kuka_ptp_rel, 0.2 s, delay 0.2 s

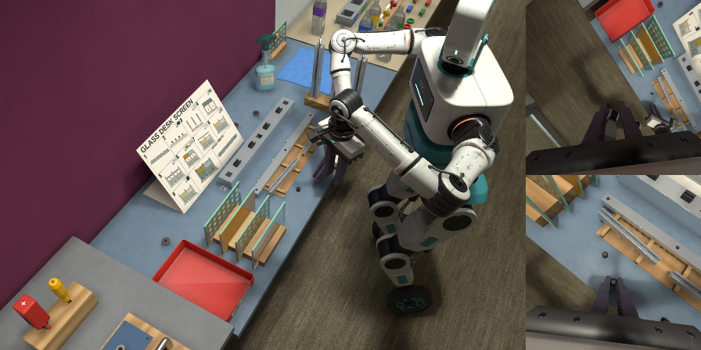R joints 91 4 -125 101 -119 61 -70, 433 1 758, 34 0 -94, 0 -100 0, 15. L joints 119 53 -93 95 110 -109 80, 441 290 1119, 0 0 -100, 57 -82 0, 28. Torso joints 350. Base. Camera 636 1106 2108, 0 -64 -77, -100 1 -1

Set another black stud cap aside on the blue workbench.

R: GRIP(0.0)
